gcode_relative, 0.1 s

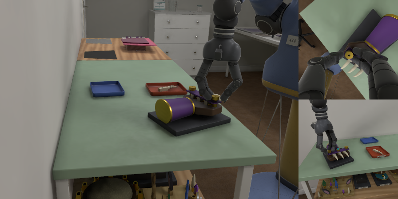R 717 96 923, 0 -1 -100, 58 -82 0, 24, tips 0 -24 176, 15 22 178, -15 23 178. Camera 1366 749 1225, -49 -80 -34, -86 51 3

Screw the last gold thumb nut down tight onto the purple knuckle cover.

G91 G1 X-0.2 Y-0.5 Z-0.5 A-0.2 B-0.2 C11.5 S24.2
